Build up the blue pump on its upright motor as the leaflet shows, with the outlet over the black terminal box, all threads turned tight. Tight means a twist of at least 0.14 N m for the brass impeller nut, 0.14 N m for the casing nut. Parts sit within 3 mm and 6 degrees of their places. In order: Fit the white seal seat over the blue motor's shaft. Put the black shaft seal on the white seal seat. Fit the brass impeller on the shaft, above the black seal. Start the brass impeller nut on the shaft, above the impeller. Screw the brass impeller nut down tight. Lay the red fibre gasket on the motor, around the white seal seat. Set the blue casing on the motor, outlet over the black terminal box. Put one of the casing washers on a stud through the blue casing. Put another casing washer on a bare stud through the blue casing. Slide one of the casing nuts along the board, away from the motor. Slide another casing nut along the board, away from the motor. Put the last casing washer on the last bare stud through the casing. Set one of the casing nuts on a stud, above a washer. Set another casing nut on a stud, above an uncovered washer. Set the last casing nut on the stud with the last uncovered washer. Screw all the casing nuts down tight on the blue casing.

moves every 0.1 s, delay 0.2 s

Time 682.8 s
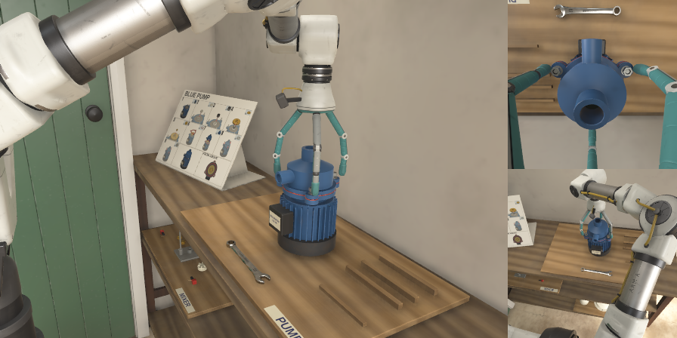C518 R532571455500600500506500600154t500416699i572541700m428541700e496477373

R484497489t500508503
R491498482t500507502
R504499481t500501500
R513500484500501500500t500499499m501497500
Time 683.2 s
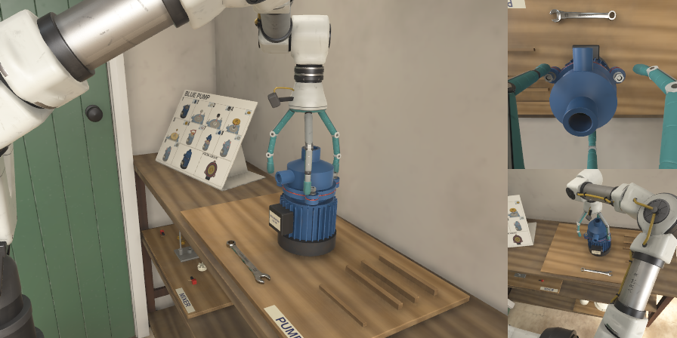C518 R527571455500600500505500600153t500417700i572541700m428541700e495475372

R518499492
R519499501t500499500m502491501
R513499513t500499500m501497501e502508518
R505499521i497501500m500499500e500506523
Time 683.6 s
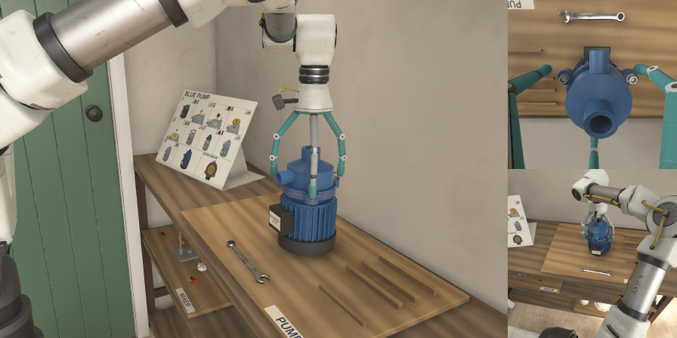C518 R531571450500600500505500600154t500418700i572541700m427543699e496476367

R495498522i493503501m499500500e498502520
R488498518i490503502e497499513
R480499507i496501501
R477498497i499501500
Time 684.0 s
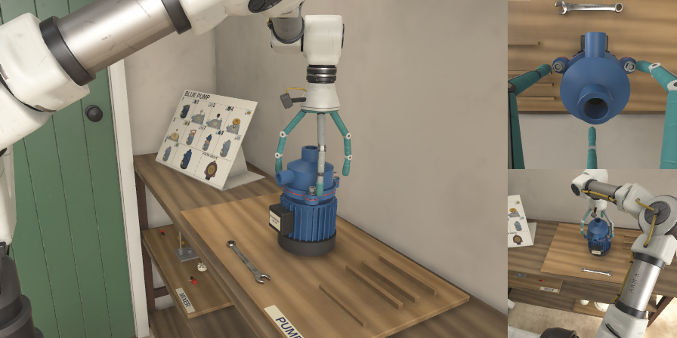C518 R534571455500600500506500600154t500417700i574541699m429541700e496477374

R480498489t500507502
R490498483t500507502i501500500
R504499481t500501500
R513499484
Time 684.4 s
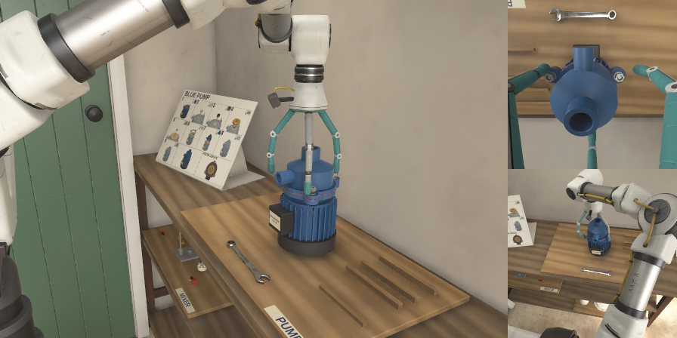C518 R527571455500600500506500600153t500416700i571542700m428541700e495475372

R518500491m500493501e504506499
R519500501e503507509
R513499513m501497501
R506499521i497501500m500499500
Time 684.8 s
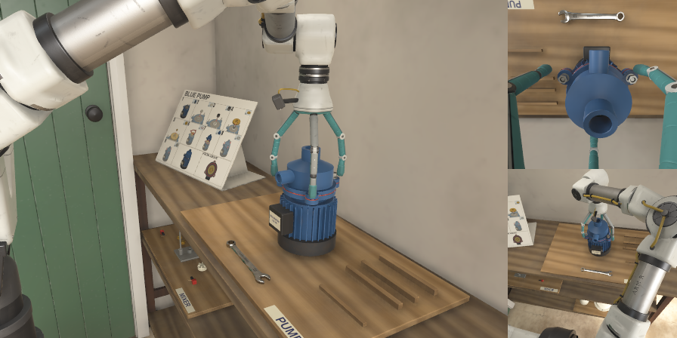C518 R531571450500600500505500600154t500418700i572542700m427543699e496476367

R496498522i493503501
R487498518i490503501m500501500
R479498507i496501501
R476498497i500501500e497492492
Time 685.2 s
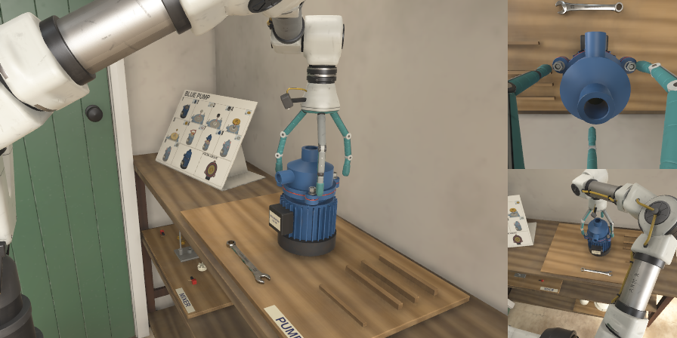C518 R534571455500600500506500600154t500418700i574541699m428541700e497478374

R480498489t500507502e497491485
R491498483t500506502
R504499481t500501500
R513500484
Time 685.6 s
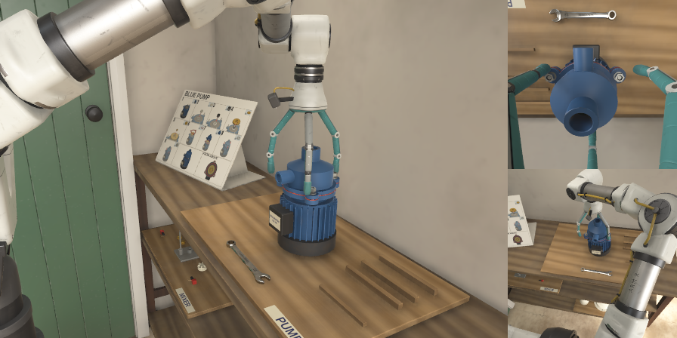C518 R527571455500600500506500600153t500417700i571542700m428542700e495475372

R518499492t500499499
R520499501t500499500m500491501
R513499513m501496500
R506499520m500499500e500506522
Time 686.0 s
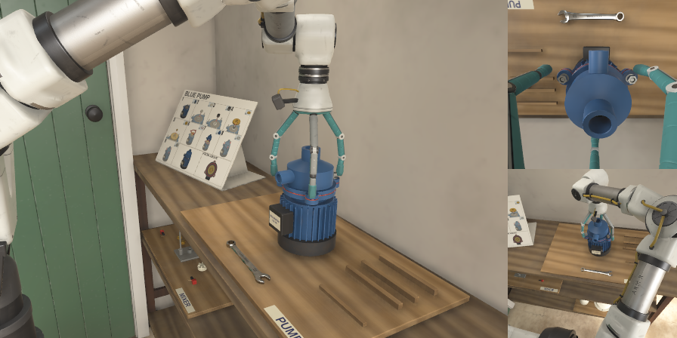C518 R531571450500600500505500600154t500418699i572542700m428544699e496475368

R495499522i492502501
R487498518i490502502
R479499507i496501501
R477498497i500501500
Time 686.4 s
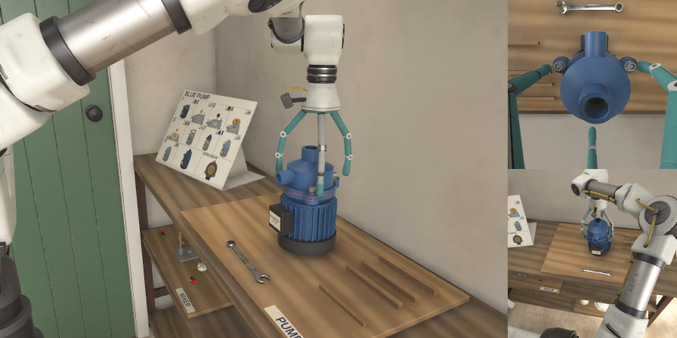C518 R534571455500600500506500600154t500417700i574541699m428541700e496477374

R481498489t500507502
R491498483t500506501e499494481
R504499481t500501500
R512499484
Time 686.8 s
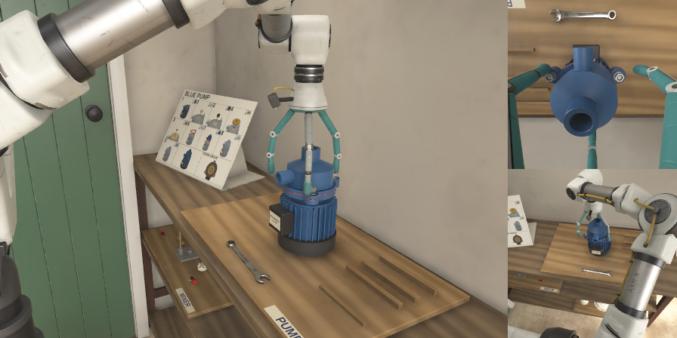C518 R527571455500600500506500600153t500417700i571542700m428541700e496475372

R518499491m500493501
R519499501t500499500m501491501
R513499513m501496500
R506499521m499499500
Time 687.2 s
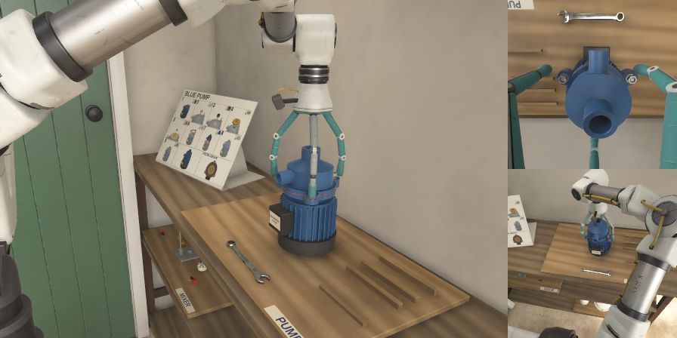C518 R531571450500600500505500600154t500418700i571542699m428544699e496475368

R496499522i493503501e498502520
R488498518i490503502
R479498507i496501501
R476498497i500501500
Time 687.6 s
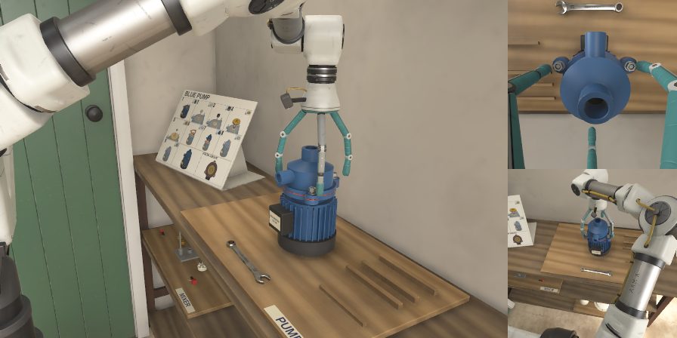C518 R534571455500600500506500600155t500417700i574541699m428541700e497478374

R480498489t500507502i501500500
R491499482t500506501
R504499481t500501500e502500482
R512499484e502502489
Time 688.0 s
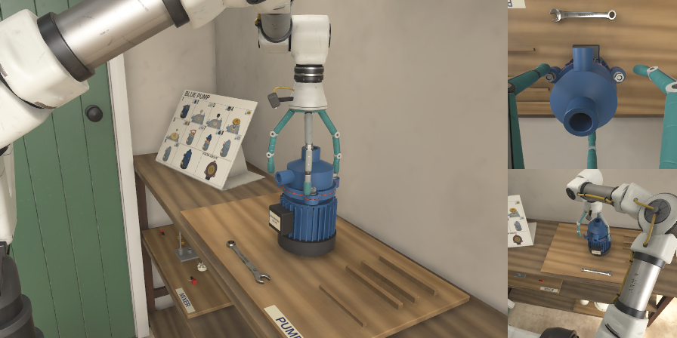C518 R527571455500600500506500600153t500417700i571542700m428541700e495475372

R518499492m500493501
R519499501t500499500m502491501
R513499513m501497501
R506499519m500499500
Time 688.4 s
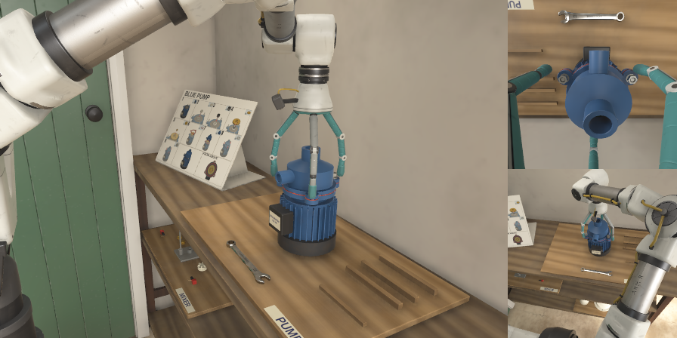C518 R531571450500600500506500600154t500418700i572541700m427543699e496475368

R495499513i493503501m500501500
R488499503i491503502
R487498497i495501501
Ri499501500
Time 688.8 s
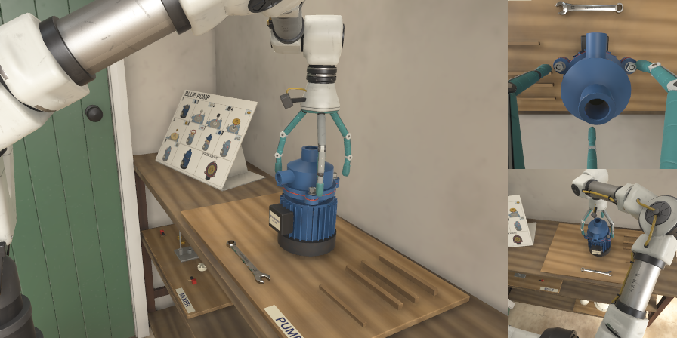C518 R534571455500600500506500600155t500417700i575541699m428541700e497478373

R496499499
hold
Ri501500500
hold
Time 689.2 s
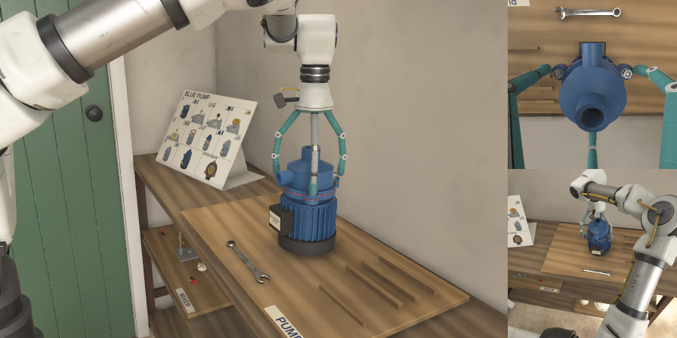C518 R531571454500600500506500600153t500417700i571542700m429542700e496476371

R501499502e500501504
R503499505e500502507
R501499511e499502512
R495499514
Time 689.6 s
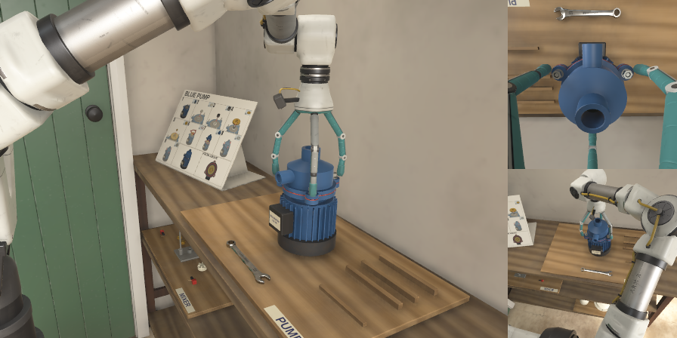C518 R531571454500600500506500600153t500417700i572542700m429542700e496476371

R488499509
R482499500t500505501
R484498489t500508502
R491498482t500507501
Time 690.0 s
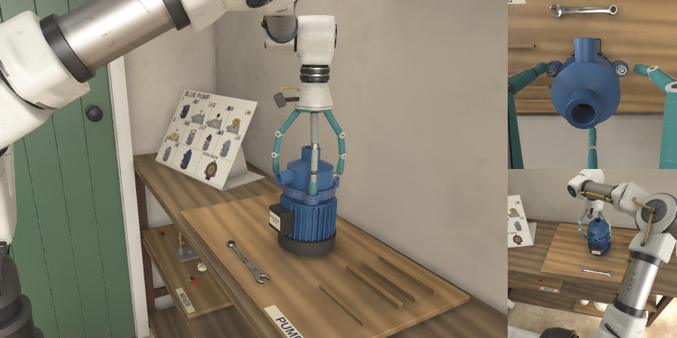C518 R530571457500600500506500600157t500411698i572542700m429542700e496476375

R504498480t500501500
R513499484t500498500
R519499492e504507499
R520499501m499491501e504509510
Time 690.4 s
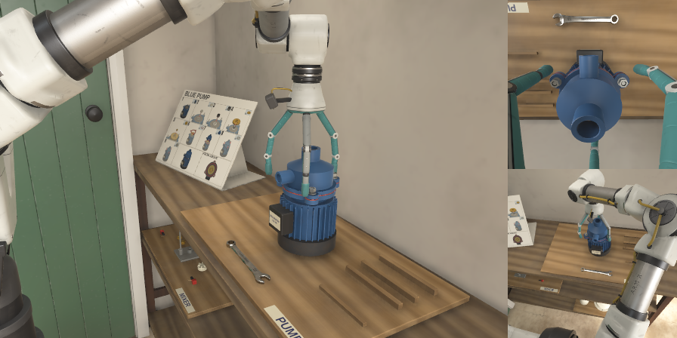C518 R527571452500600500505500600154t500420700i572542700m430549699e495474369

R513499513m500494501e502508518
R505499521m500498500e501508521
R495499522i493503501e499504518
R487499518i490503501m500501500e497499514
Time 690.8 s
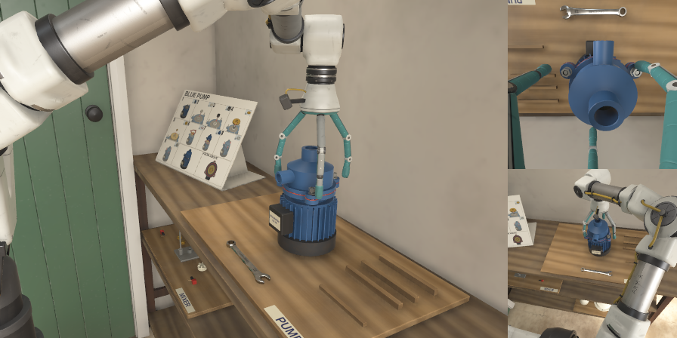C518 R533571451500600500505500600156t500417700i579538699m429542700e497477370

R480498507i497500500
R476498497
R480498489t500508501i501500500
R490499483t500507501i501500500
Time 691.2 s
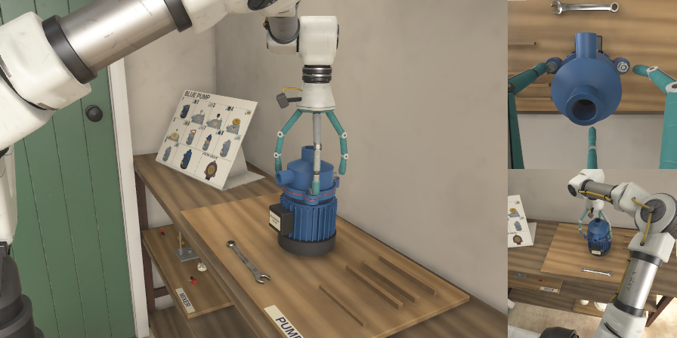C518 R532571457500600500505500600157t500410698i570541700m428541700e496476375

R504499481500500500500t500501500
R513499484t500499500
R519499492t500498500
R520499501m500492501e504509509
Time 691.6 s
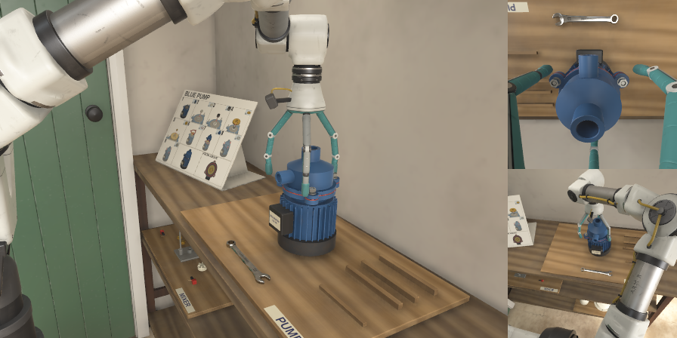C518 R527571453500600500505500600153t500419700i571541700m429548699e495474369

R513499512m501494500e502508517
R505499520m500498500e500506522
R495499522i493503501m499500500e499504519
R487498518i491503502e497499513
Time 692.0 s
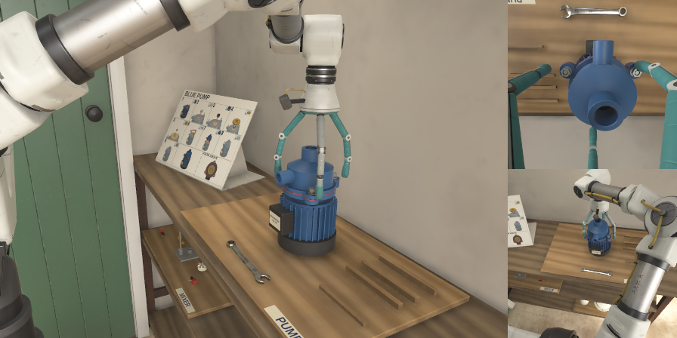C518 R533571451500600500505500600155t500417700i578538698m429542700e497477370

R480499507i496501501e497495502
R477498497i500501500
R480498489t500508502
R490498483t500507501
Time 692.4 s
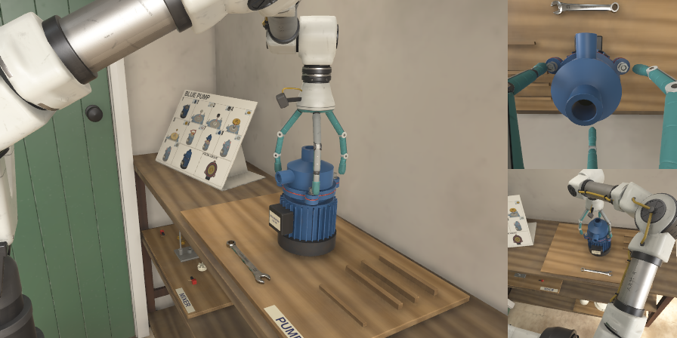C518 R531571457500600500505500600157t500411698i571541700m428542700e496476375

R504499481t500501500
R513499484
R519499492t500498500
R520499501m497489501e504509510
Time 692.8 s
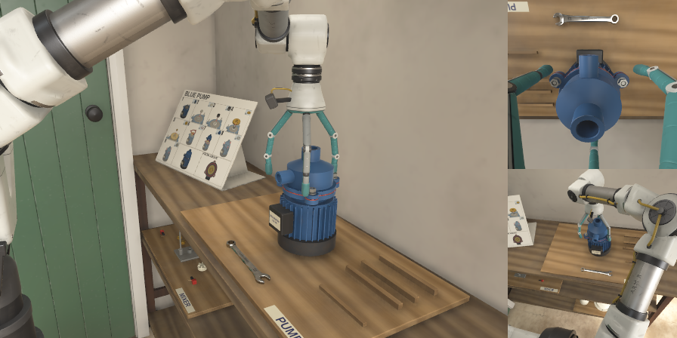C518 R527571453501600500505500600153t500419700i571542700m430548699e495474369

R513499512e502508518
R505499520m500499500e500506522
R495499522i492503501e499504519
R487499518i490503502m500501500e498500513
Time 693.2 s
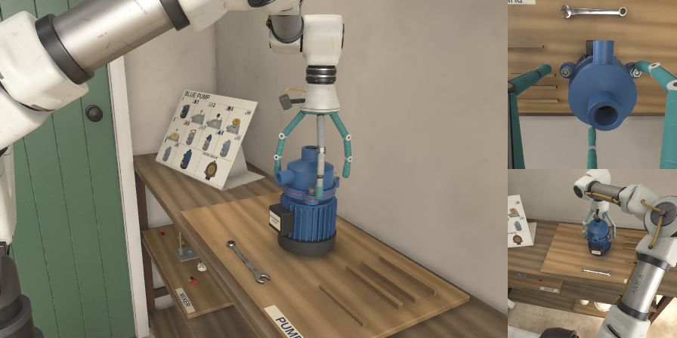C518 R533571451500600500505500600156t500417700i579538699m428541700e496477370

R480499507i497500501e497495502
R476498497i501500500
R480498489t500508502
R490498483t500507501
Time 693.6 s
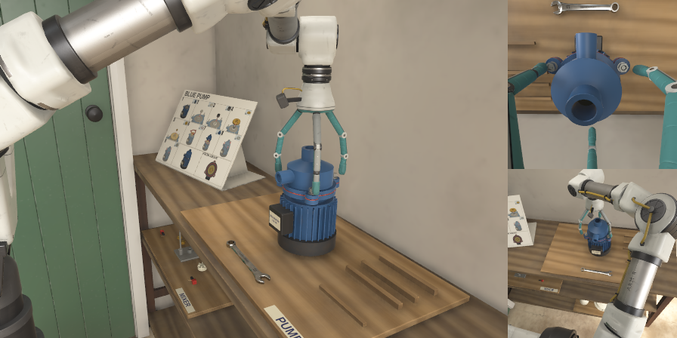C518 R532571457500600500505500600157t500411698i570542700m428541700e496476375

R504499481t500501500
R513499484
R519499492t500498500m500493501
R520499501m500492501
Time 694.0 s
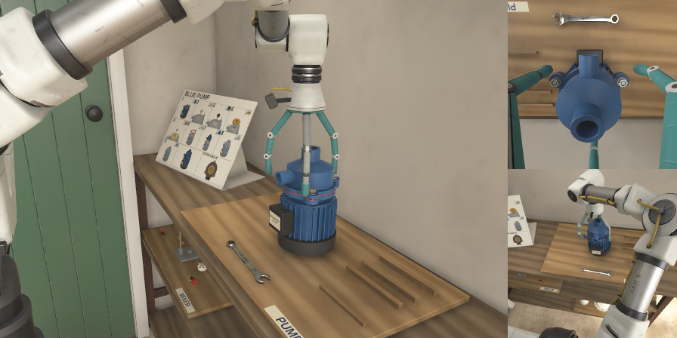C518 R527571453501600500505500600154t500419700i572542700m429548699e495474369

R513499513m501495500e502508518
R505499520m499499500e500506523
R495498521i493503501e498502520
R487499517i490503502e498500513
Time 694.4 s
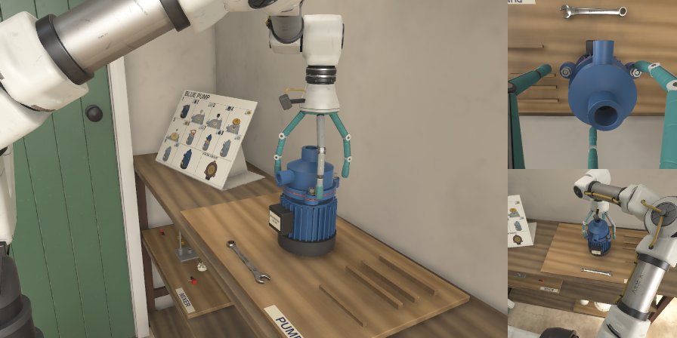C518 R533571451500600500505500600156t500417700i579538699m429542700e497477370

R480499507i496500501e497495502
R476498497i499500500
R480498489t500507501i501500499
R490498483t500506501
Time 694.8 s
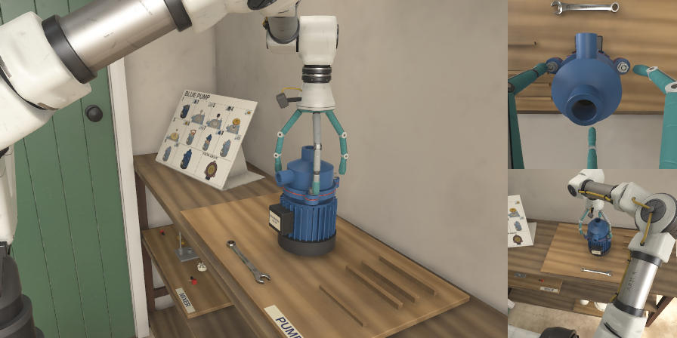C518 R531571457500600500505500600157t500411698i570542700m428541700e496476375

R504499481t500501500i501500500
R513499484t500499500
R519499492m500493500
R520500501m500492501e504509509
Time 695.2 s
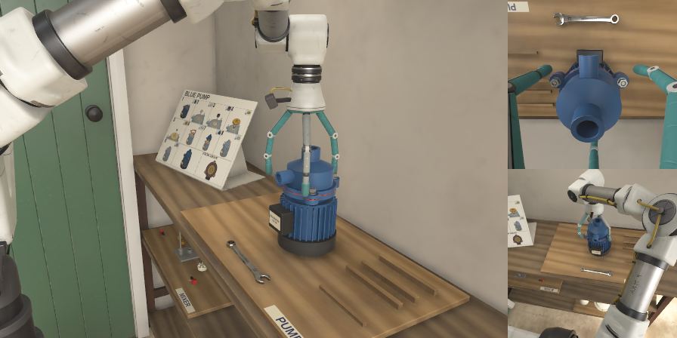C518 R527571453501600500505500600154t500418700i571542699m429548699e495474369

R513500513m501495500e502508518
R505499519m500499500e500506521
R495498513i493503501e499501512
R488498503i491503501
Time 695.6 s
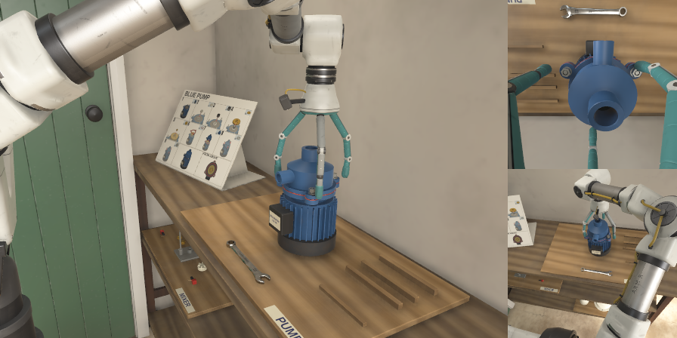C518 R533571451500600500505500600155t500417700i578538699m429542700e496476370

R487498496i496501501
Ri500501500
Ri501500500
hold
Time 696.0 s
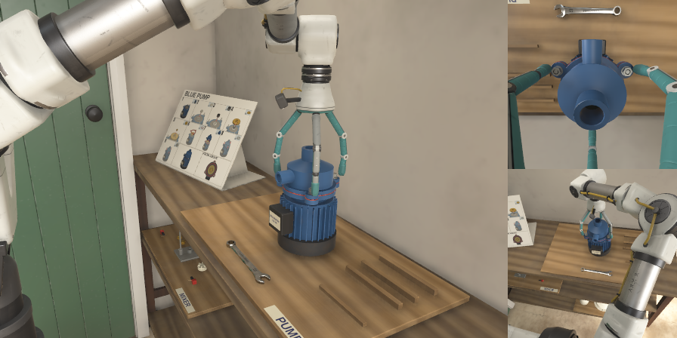C518 R531571454500600500506500600152t500417700i571542700m429541699e496475372

R498499501
hold
R501499503
R504499505
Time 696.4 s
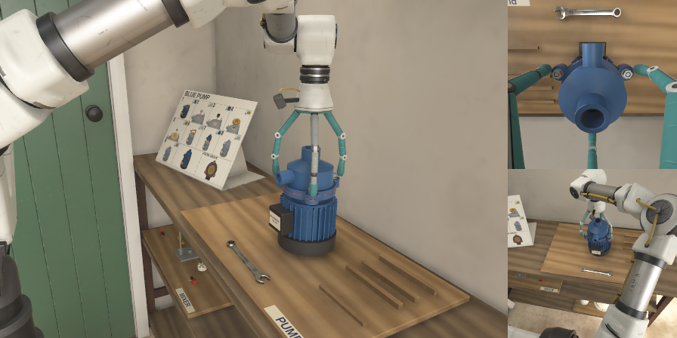C518 R531571454500600500506500600152t500417700i571542700m429541699e496475371

R501500511
R495500514
R487499509
R482498500t500506501
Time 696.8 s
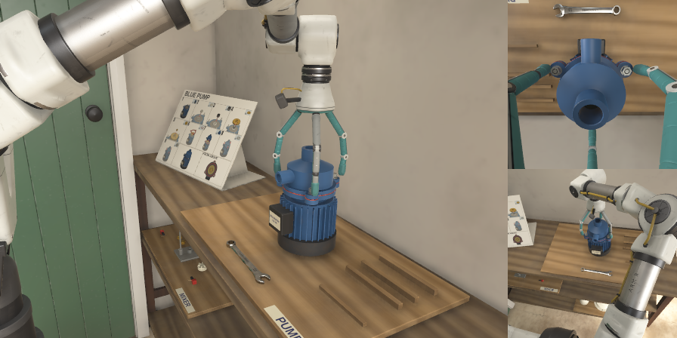C518 R532571455500600500506500600154t500416699i571541700m429541699e496476373

R485498490t500509502e498493487
R492498482t500507502e500495482
R504499480500500501500t500501500e502500483
R512499484t500498500
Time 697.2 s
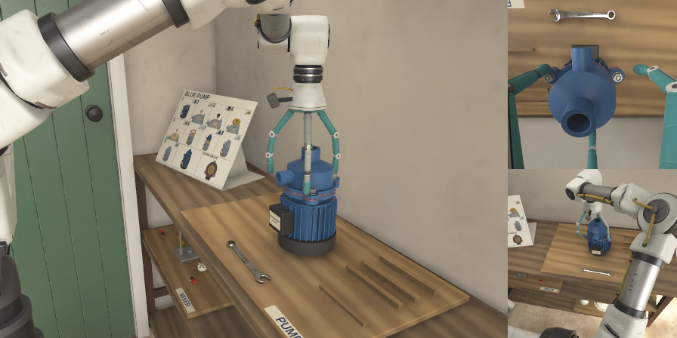C518 R527571456500600500506500600152t500418699i571541700m429541699e495475373

R518499492
R520499501m499493501
R513499513m500495501
R505499521m500498500
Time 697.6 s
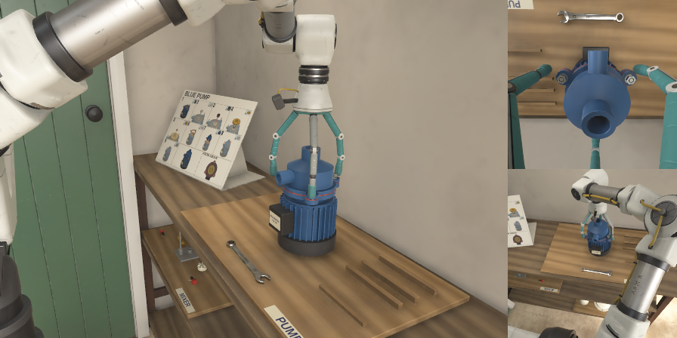C518 R531571451500600500505500600154t500417700i571541700m428545699e496475368

R495499522i493503501m499499500
R487499517i491503502e497498514
R480498506i497500500
R476498497i500501500
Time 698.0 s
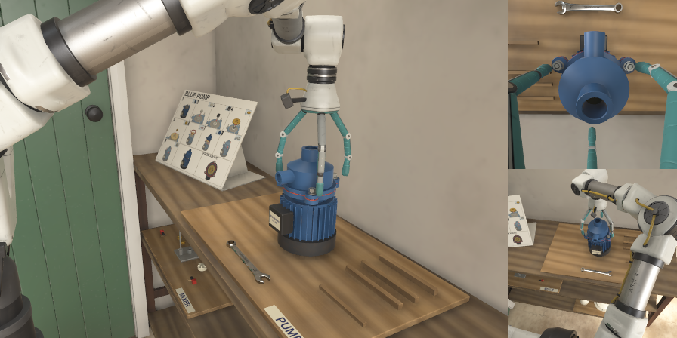C518 R534571456499600500505500600154t500417700i573541699m428541699e497478374

R480498489t500508501i501500500
R490499483t500507501
R504499481t500501500
R513499484t500499500e503503489
